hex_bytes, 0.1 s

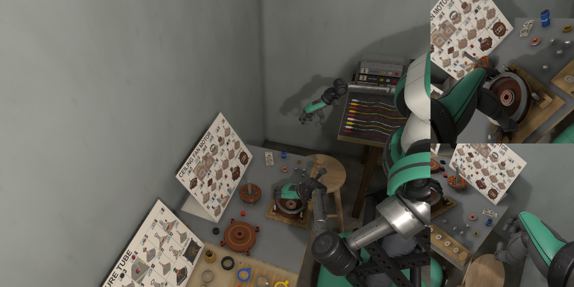R 310 1046 1126, -4 99 -16, -97 0 23, 17, tips 17 24 107, 17 69 108, 6 44 75, -10 40 66, -21 39 60. L 172 1193 822, 1 100 4, 78 2 -62, 96, tips 16 23 118, 22 -114 119, 4 -114 122, -12 -110 120, -28 -106 100. Base. Camera 1235, -9 70 71, 99 13 0

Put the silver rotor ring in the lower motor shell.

800800800800800800D328008008008008008008008008008008008008008008008008068018008008000008138537ED8087A77E77FC7C17F67F97DC7F4800800800800800800
